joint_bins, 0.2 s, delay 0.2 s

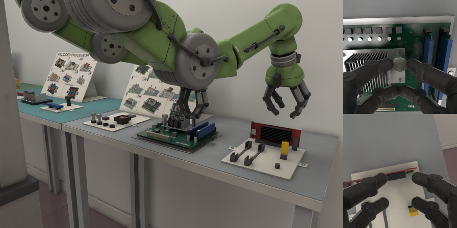R joints 18 -14 59 67 150 105 -130, 568 -337 1020, 42 -7 -90, -17 -99 0, 30, tips 18 -23 147, 18 23 147, -18 23 147, -18 -23 147. L joints -25 26 23 50 134 130 -114, 546 -30 957, -7 0 -100, -5 -100 0, 15, tips 19 15 146, 18 -16 147, -18 -7 143, -18 6 143. Torso joints 838. Base. Camera -232 -488 1192, 79 56 -25, 58 -82 1

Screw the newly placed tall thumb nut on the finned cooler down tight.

128 128 128 128 128 128 128 60 128 128 128 128 128 128 128 128 128 128 128 128 128 128 130 126 127 128 113 38 128 129 128 128 127 128 128 127 128 128 129 128 128 128 128 128
